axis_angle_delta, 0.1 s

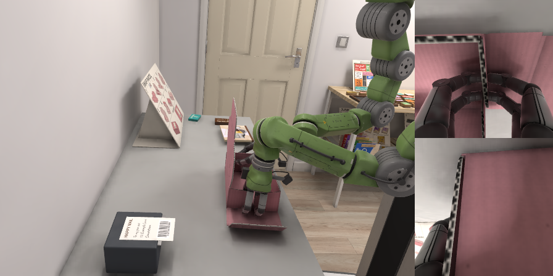R 472 -105 34, 78 -1 -63, 1 100 -1, 10, tips 18 -17 145, 18 9 142, -18 9 143, -18 -16 145. L 451 113 0, 11 -1 -99, 2 100 -1, 0, tips 18 11 128, 18 -5 128, -18 -7 130, -18 8 131. Base. Camera 563 852 543, 3 -92 -40, -100 -6 6

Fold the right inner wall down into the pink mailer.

right position: 0.0 -0.7 -2.0; rotation: 0.33 -0.90 0.28 2.3; gripper: 1.2; thumb: 0.0 0.0 -0.1; index: 0.0 0.2 0.0; middle: 0.0 0.1 0.0; ring: 0.0 0.1 -0.1
left position: -0.2 0.1 -0.9; rotation: 0.41 0.48 -0.78 0.6; thumb: 0.0 -0.6 -0.2; index: 0.0 1.0 -0.5; middle: 0.0 1.0 -0.6; ring: 0.0 -0.9 -0.5
base: 0.0 0.0 0.0
